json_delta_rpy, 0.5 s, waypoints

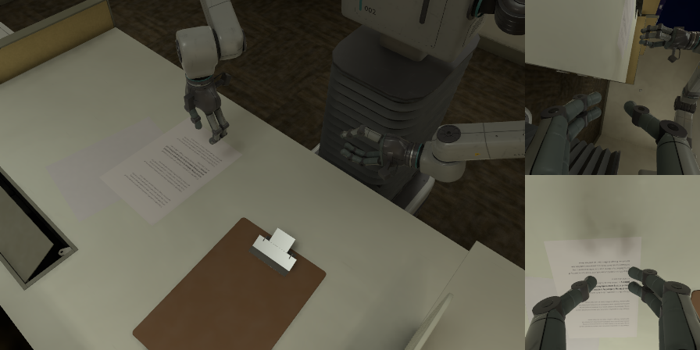R 637 -179 90, 0 -1 -100, 0 100 -1, 43, tips 0 -31 146, 12 30 147, -12 30 147. L 411 87 57, 22 -94 -25, 12 -23 97, 31, tips 0 25 146, 12 -24 147, -12 -24 147. Camera 1097 410 833, -47 -41 -78, -67 74 1

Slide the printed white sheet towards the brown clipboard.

{"right": {"position": {"x": 11.3, "y": 7.1, "z": -24.9}, "rotation": {"roll": 0.3, "pitch": -0.3, "yaw": 0.1}, "grip": 0.35, "thumb": {"thumb_x": 0.0, "thumb_y": -0.3, "thumb_z": 0.1}, "index": {"index_x": 0.0, "index_y": 0.4, "index_z": 0.1}, "middle": {"middle_x": 0.0, "middle_y": 0.4, "middle_z": 0.1}}, "left": {"position": {"x": -10.5, "y": -4.4, "z": -28.3}, "rotation": {"roll": -1.5, "pitch": -2.4, "yaw": 8.4}, "grip": 0.26, "thumb": {"thumb_x": 0.0, "thumb_y": -0.1, "thumb_z": 0.1}, "index": {"index_x": 0.0, "index_y": -0.4, "index_z": 0.1}, "middle": {"middle_x": 0.0, "middle_y": -0.4, "middle_z": 0.1}}}
